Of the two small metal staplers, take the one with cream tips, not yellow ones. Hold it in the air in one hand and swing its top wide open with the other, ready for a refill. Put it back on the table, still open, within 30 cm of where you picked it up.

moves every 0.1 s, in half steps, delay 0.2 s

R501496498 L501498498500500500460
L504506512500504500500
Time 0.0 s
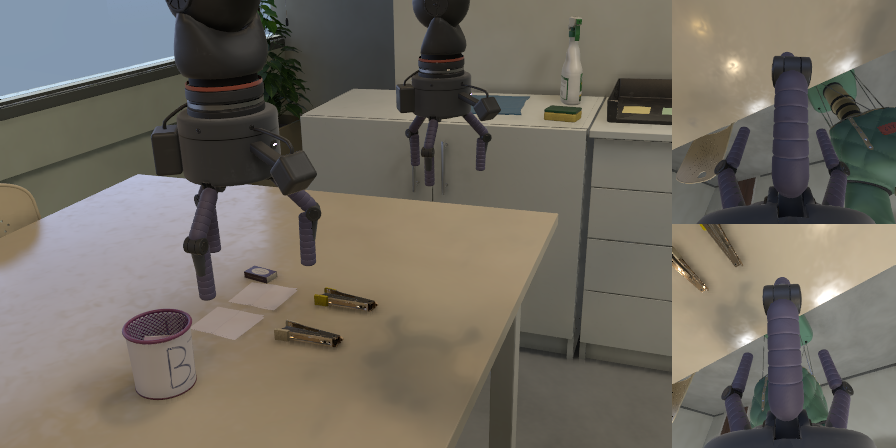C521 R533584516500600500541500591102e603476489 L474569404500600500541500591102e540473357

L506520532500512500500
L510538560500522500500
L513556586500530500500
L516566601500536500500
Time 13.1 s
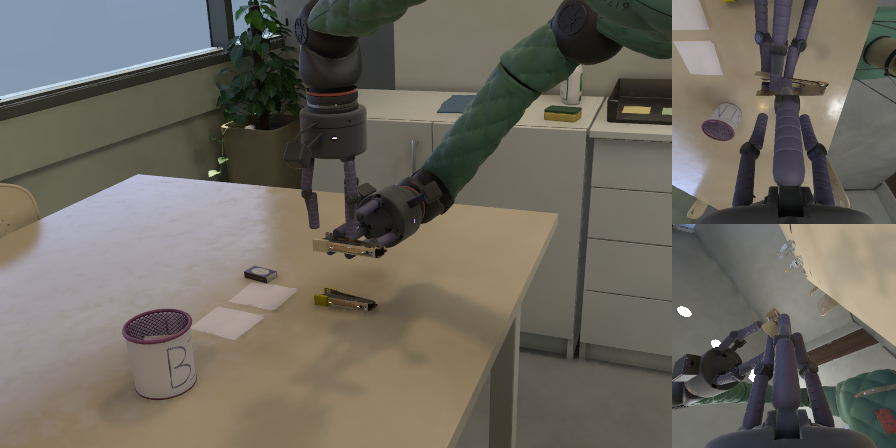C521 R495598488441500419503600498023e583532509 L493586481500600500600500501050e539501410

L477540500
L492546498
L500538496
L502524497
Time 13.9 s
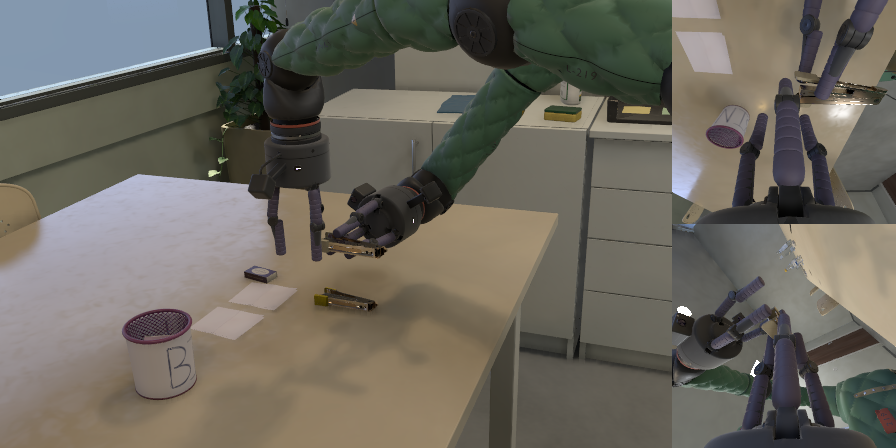C521 R495598488441500419503600498023e583532509 L483596483500600500600500504050e535516415

L507496493
L512494488501498498500
L510494483501496498500
L504496479501490498500
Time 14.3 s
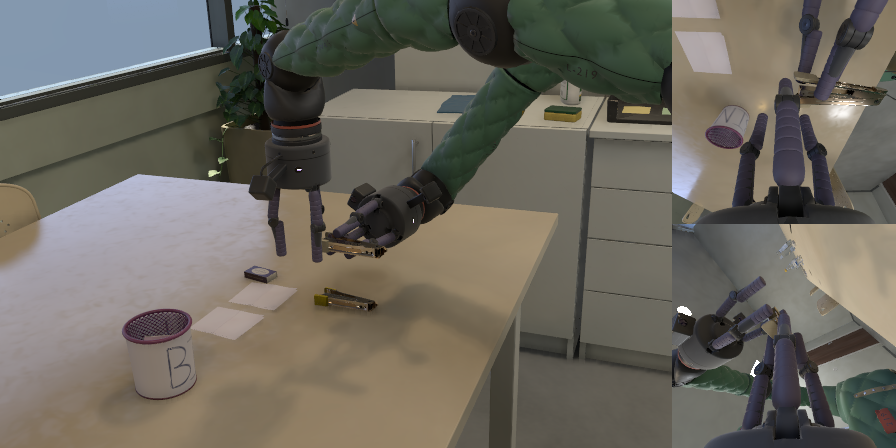C521 R495599488441500419503600498023e583532509 L483596483500600500600500504050e535515414

L500498474500484500500
L499496471500476500500
L502496466500464500500
L502496459500454500500
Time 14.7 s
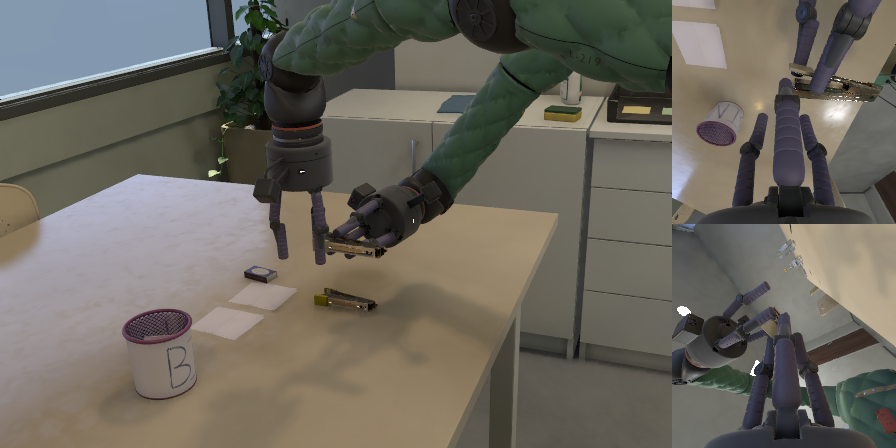C521 R495599488441500419503600498023e583532509 L483596480500600500599500512050e535511412

L506496452500444500500
L509496447500438500500
L515496446500434500500
L517496449500436500500
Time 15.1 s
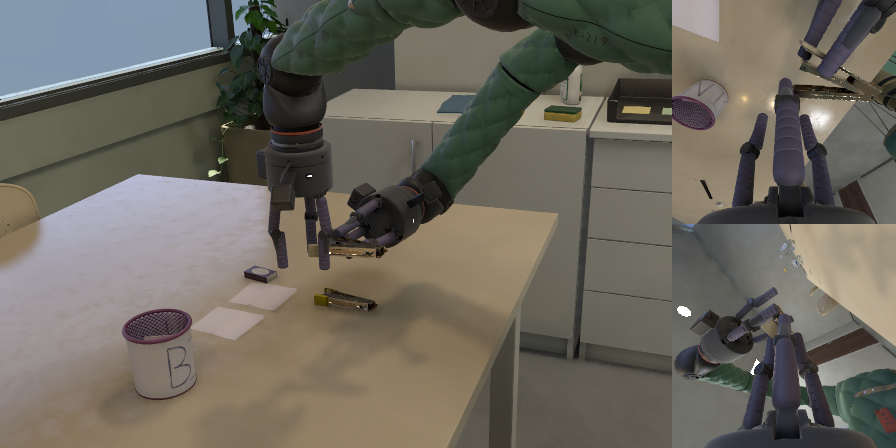C521 R495598488441500419503600498023e583533509 L484596474500600501594500535050e534507408

L512496470498454499500
L503496495
L497496517
L493496526
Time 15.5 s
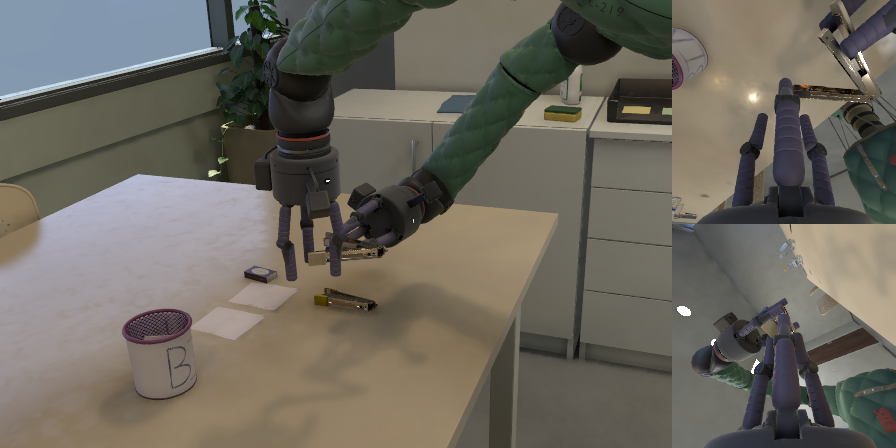C521 R495598488441500419503600498023e583533509 L486596467500600500577500563050e534500402

L497498520
hold
hold
L501496498502500501500
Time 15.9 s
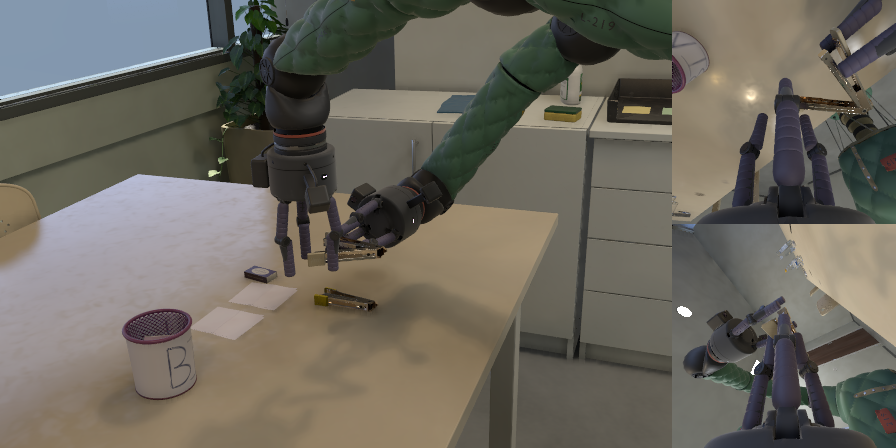C521 R495599489441500419503600498023e583532509 L485596471500600500576500565050e534504405

L501496498
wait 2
L505496499
L513496501
L528496501500496500500
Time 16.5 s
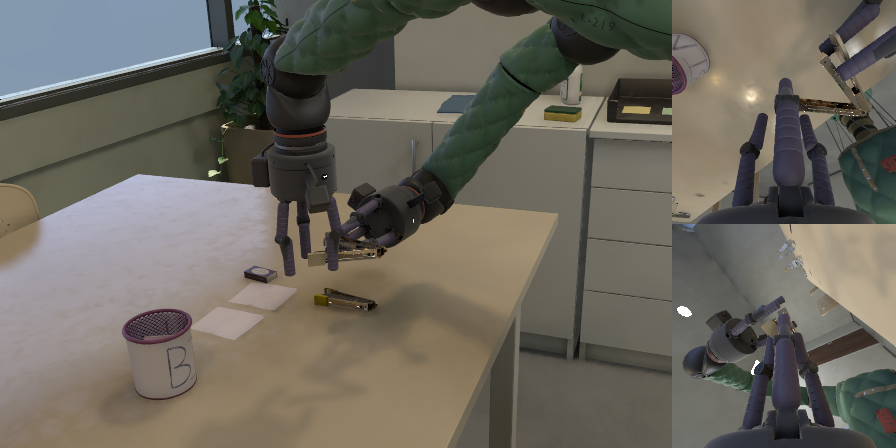C521 R495598488441500419503600498023e583532509 L485596471500600500576500565050e534504405

L542496497500490500500
L551496494500478500500
L551498489500464500474
L548496487500452500500
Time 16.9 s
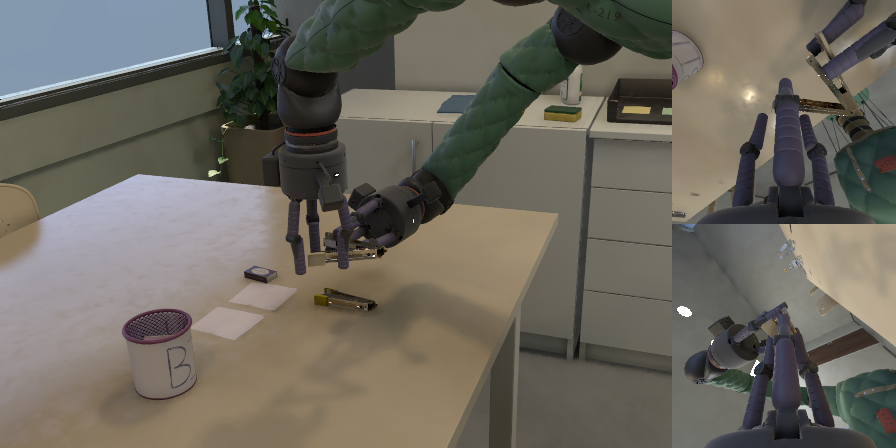C521 R495598488441500419503600498023e583532509 L490596472500600500573500568050e536500405

L543498487500444500500
L535496484500436500500
L529498483500430500500
L524496480500426500500
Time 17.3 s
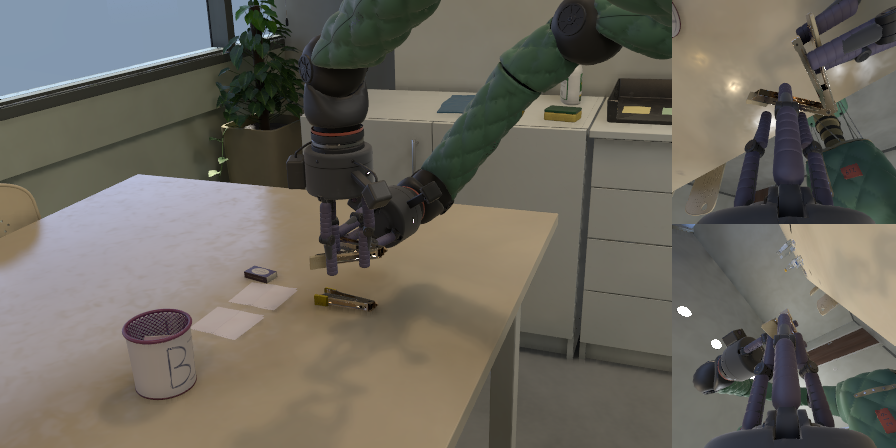C521 R495598488441500419503600498023e583533509 L497596470500600500550500587023e539496403

L524496480501424498500e499480490
L526496481501422498500e502482489
L528496484500422500500e502482497
L529498487500424500500e507490497
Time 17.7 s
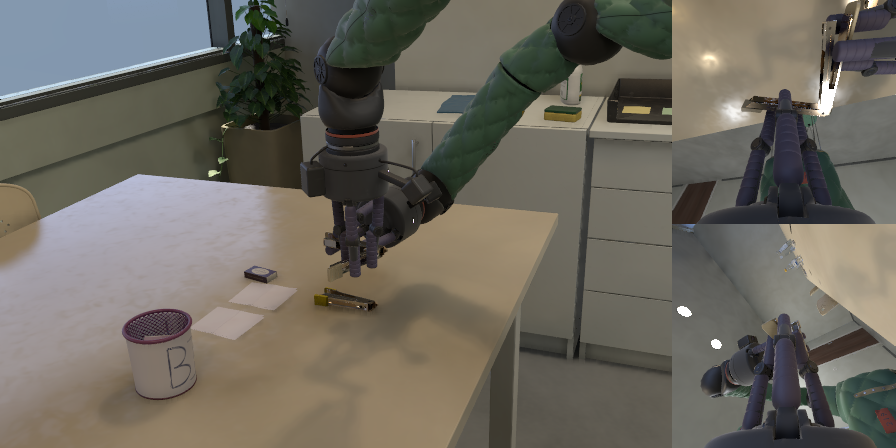C521 R495598488441500419503600498023e583533509 L501596467500600500510500600024e540492401

L531496491500424500500
L532496494500424500500
L533496497500422500500
L531496500500422500500
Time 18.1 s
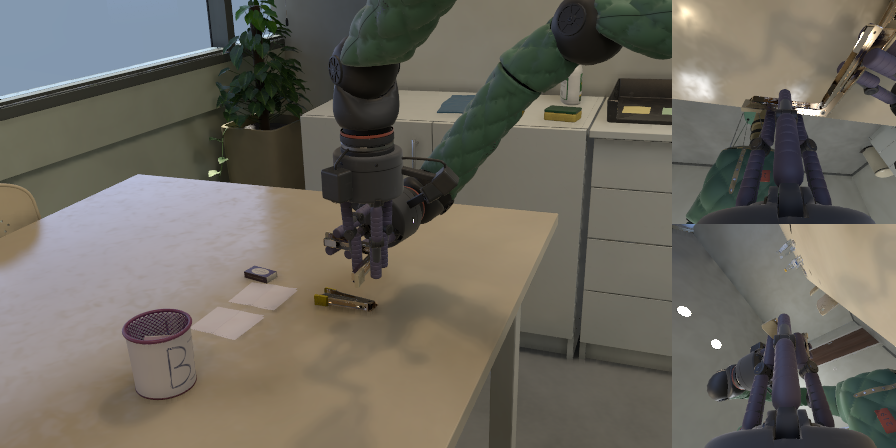C521 R495598488441500419503600498023e583533509 L505596466500600500472500596024e541490400

L529496502500422500500
L529498506501424498500
L528498508501426498500
L524498507500438500500
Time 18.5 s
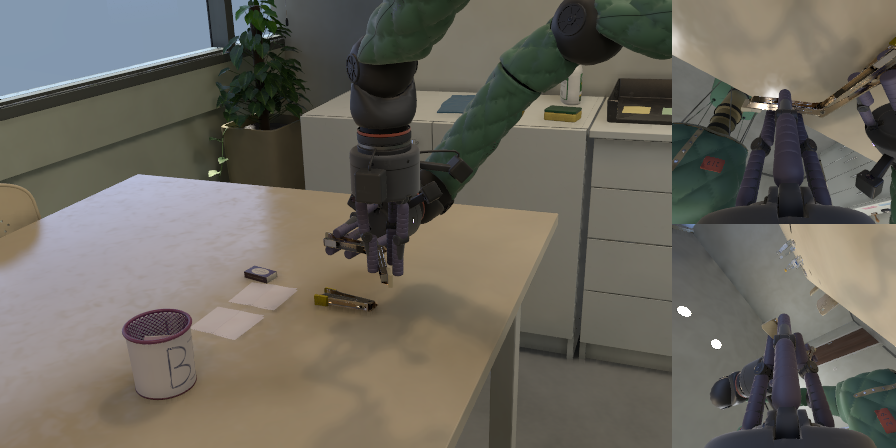C521 R495598488441500419503600498023e583533509 L511596467500600500430500572024e544488400

L517496506500454500476
L510496504500472500500
hold
hold
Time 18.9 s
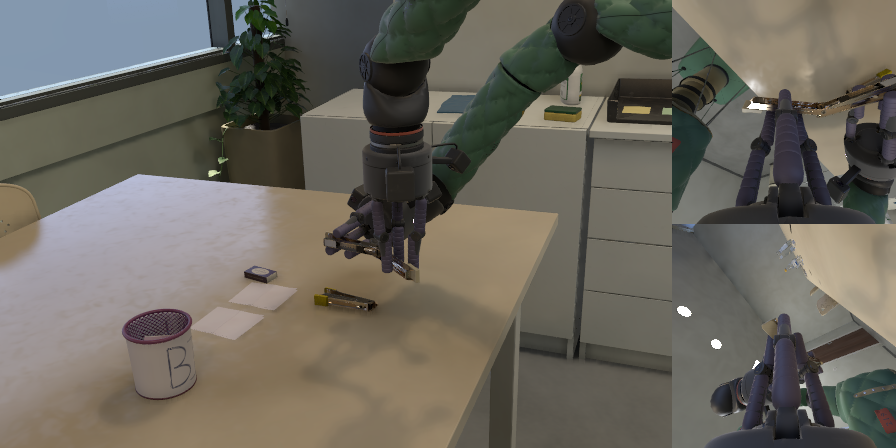C521 R495598488441500419503600498023e583533509 L513596468500600500413500549024e545488401

hold
hold
hold
hold
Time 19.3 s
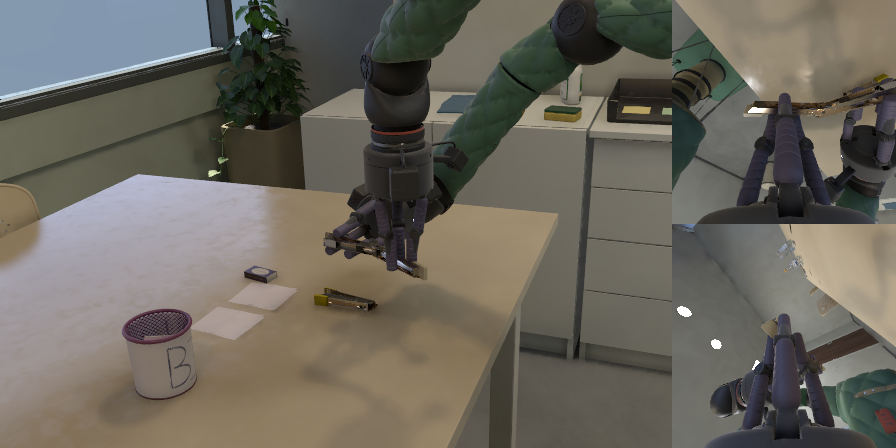C521 R495598488441500419503600498023e583533509 L514596468500600500411500546014e545488401

R501496498501500498523
hold
hold
hold
hold
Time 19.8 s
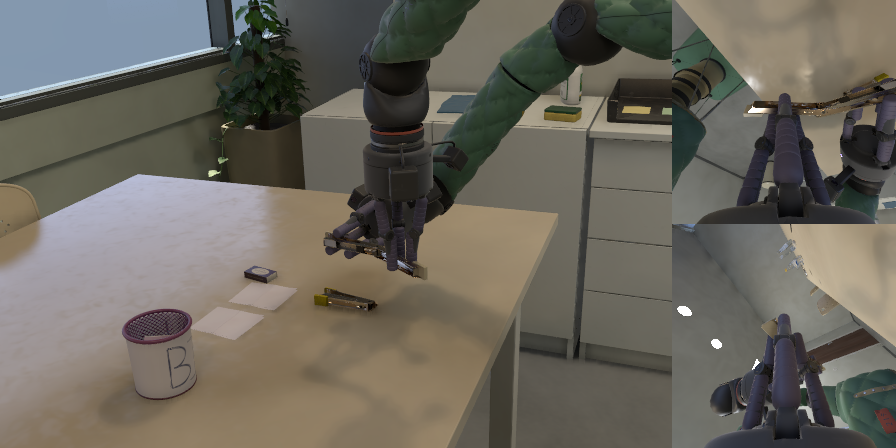C521 R495598489441500419503600498024e583533509 L514596468501600500411501546014e545488401

hold
R509496508
R524496526
R540494550
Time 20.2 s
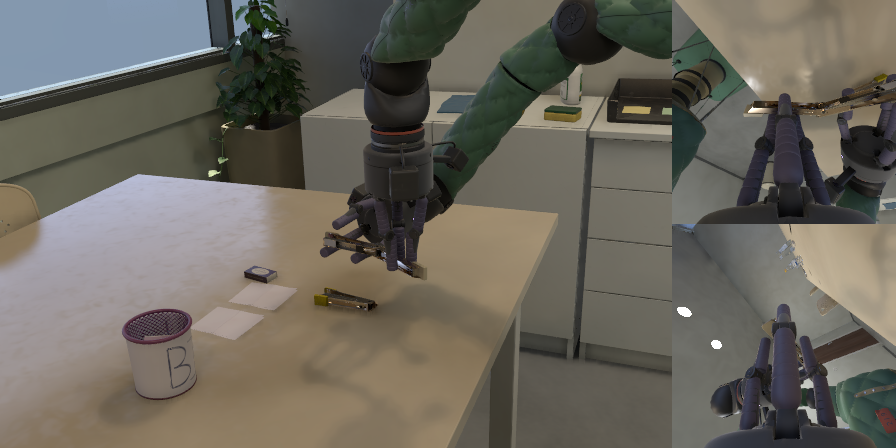C521 R495598489441500419503600498046e583532509 L514596468500600500411500546014e545488401

R552492565
R559484576 L491518499
R565474585 L470558503
R569462594 L452596506
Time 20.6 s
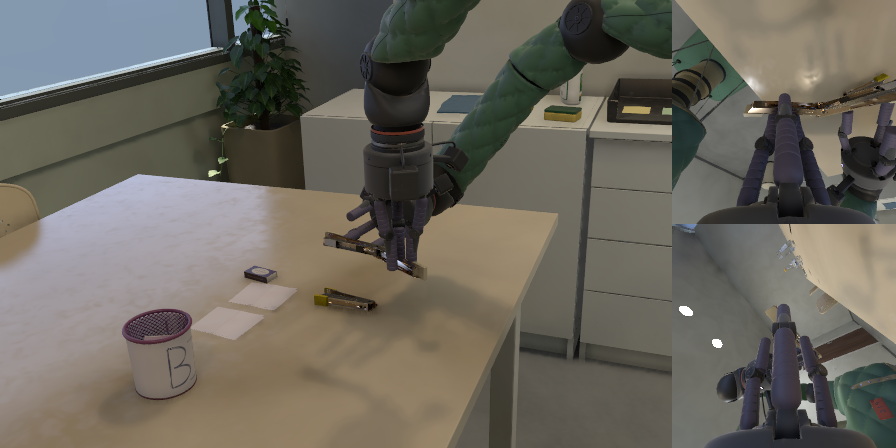C521 R501598497441500419503600498046e586533512 L514596468500600500411500546014e545488401

R573458596 L444618508
R561462580 L452620506
R541474551 L468614502
L484602500
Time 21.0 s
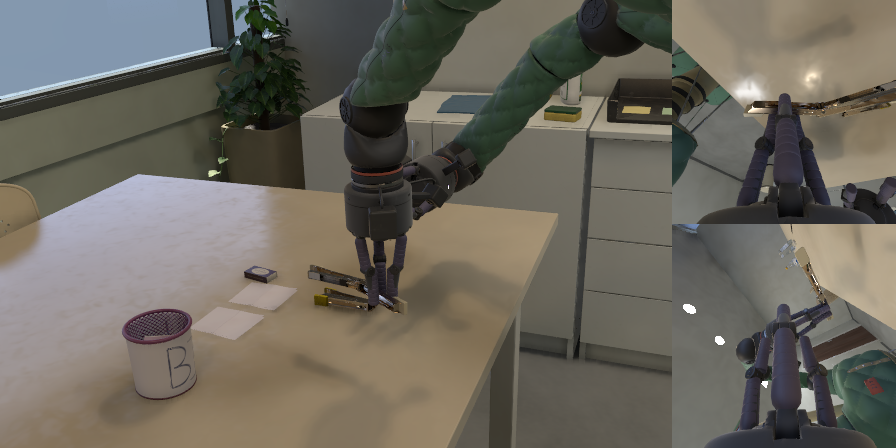C521 R514592514441500419503600498046e596531518 L505613470501600499411501546014e538502406

L494586499
L498566499
L499548497
L501530498
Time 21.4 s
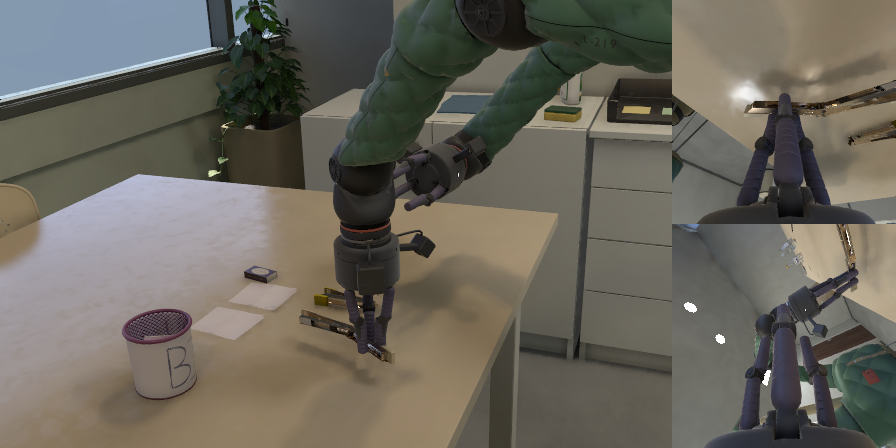C521 R516591517441500419503600498046e597531519 L503628470501600500411501546014e536511409

L501514498
hold
hold
hold
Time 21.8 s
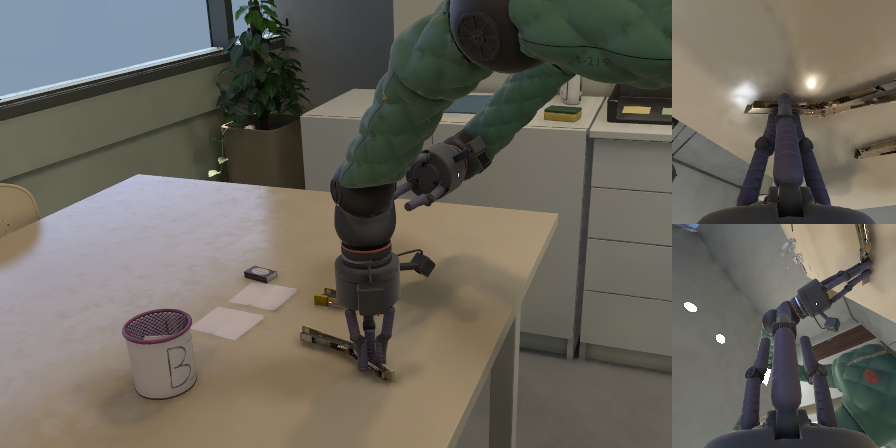C521 R516591517441500419503600498046e597531519 L503633470500600500411500546014e535516410

L502498497500500500526
hold
hold
hold
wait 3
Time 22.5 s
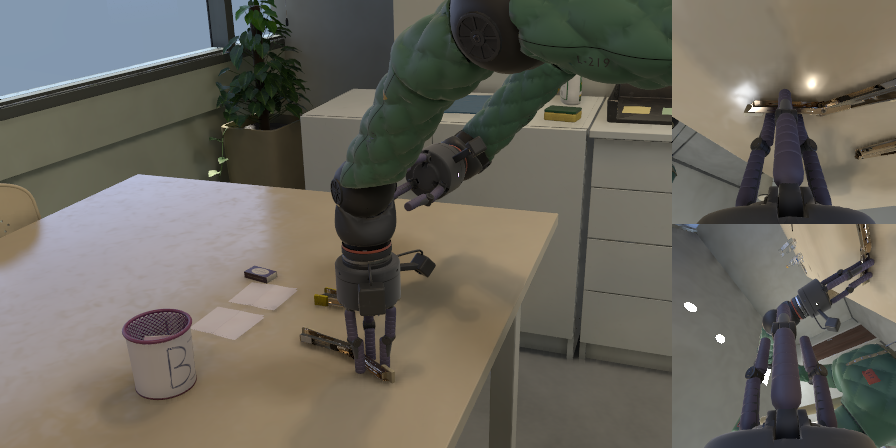C521 R516591517441500419503600498046e597531519 L503633470500600500411501546032e535516410

hold
L501484498
L501464498
L502440497
L505424496
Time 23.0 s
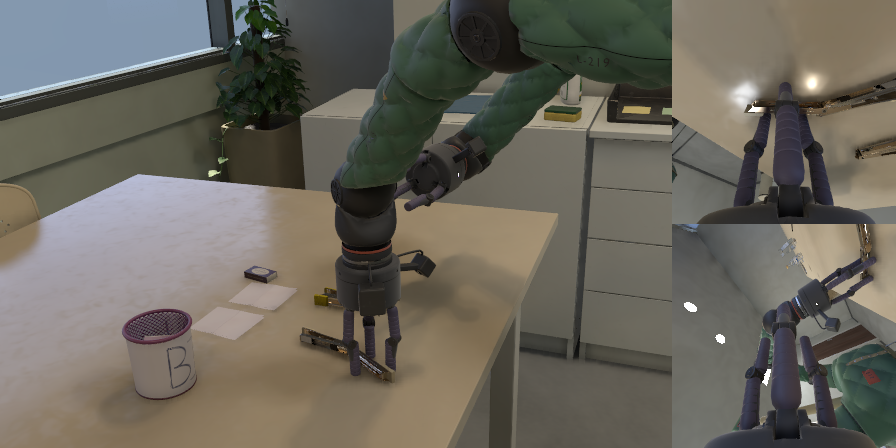C521 R516591517441500419503600498046e597531519 L503633470500600500411500546040e535516410

L512408491
L521394485
L530382478
L533376476
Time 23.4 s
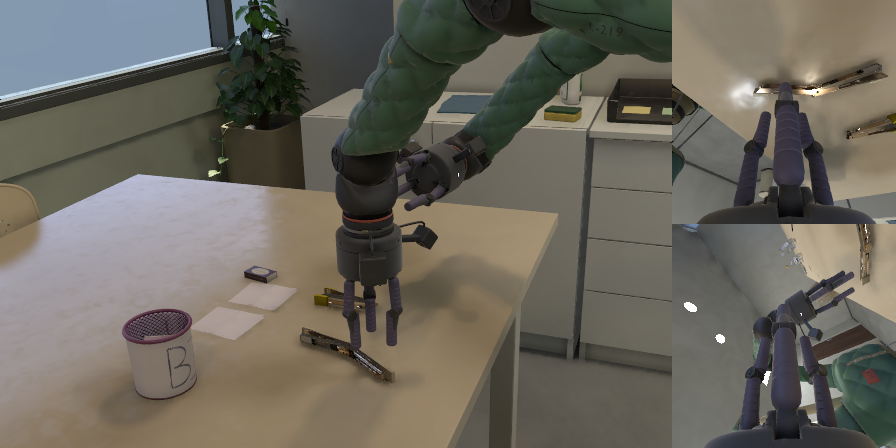C521 R516591517441500419503600498046e597531519 L504621470500600500411500546040e536508408

L530396478
L519434484
L510470492
hold
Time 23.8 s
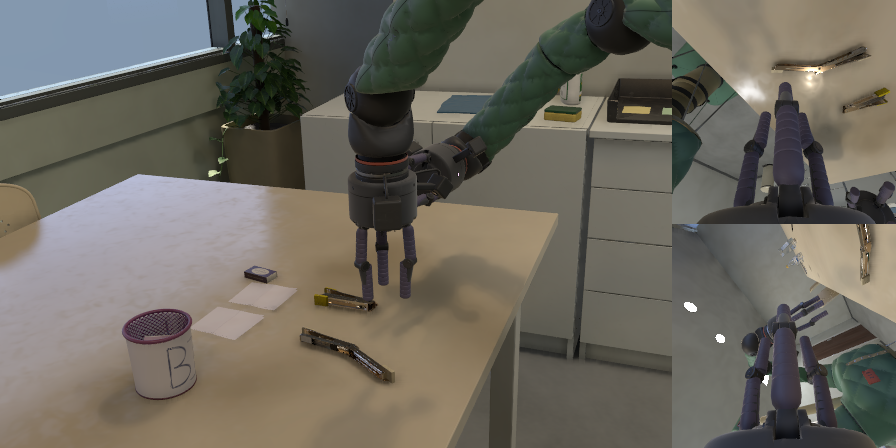C521 R516591517441500419503600498046e597531519 L509601466500600500411500546040e542492401

hold
hold
hold
hold
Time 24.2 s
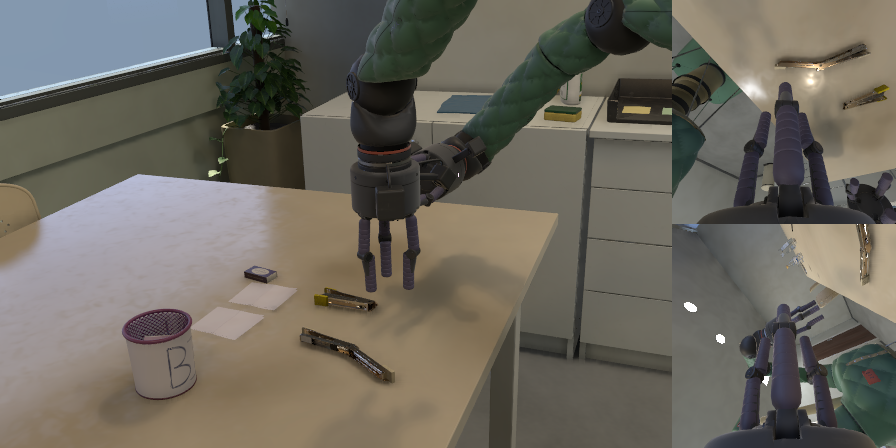C521 R516591517441500419503600498046e597531519 L510601466500600500411500546040e542491401

hold
hold
hold
hold
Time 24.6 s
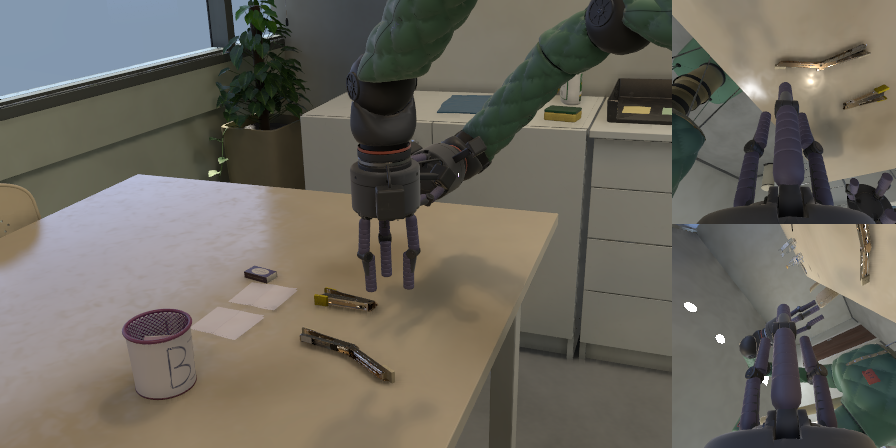C521 R516591517441500419503600498046e597531519 L510601466500600500411500546040e542491401

hold
hold
hold
hold
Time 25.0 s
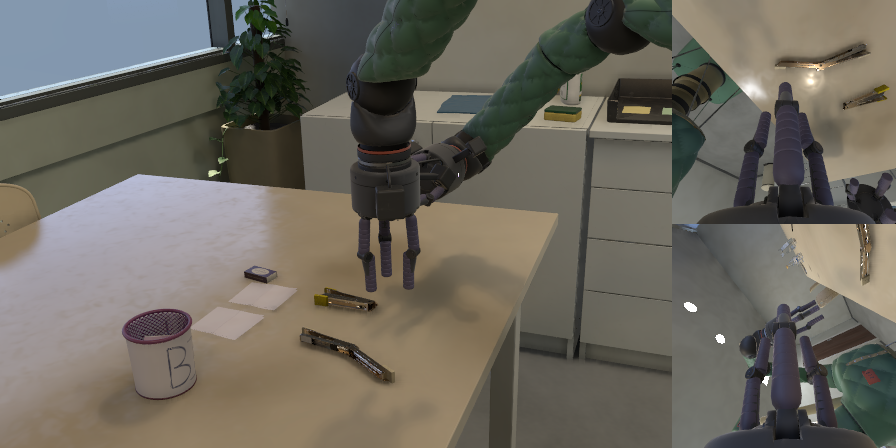C521 R516591517441500419503600498046e597531519 L510601466500600500411500546040e542491401

done
